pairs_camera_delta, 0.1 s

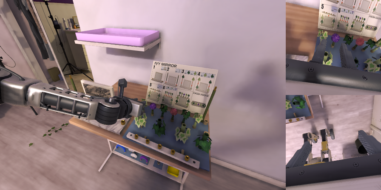R 405 10 164, 0 82 57, 93 20 -29, 110. L -15 32 533, 41 -8 91, 89 26 -38, 32. Base. Head 21 35. Camera 516, 0 -82 -57

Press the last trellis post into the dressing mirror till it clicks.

R: position x=+0 y=+0 z=+0 | L: position x=+55 y=+3 z=+3 rotation rx=+0.0 ry=+2.9 rz=+2.0 | base forward=+0 left=+0 turn_left=+0.0 | head pan=-0.1 tilt=+0.0
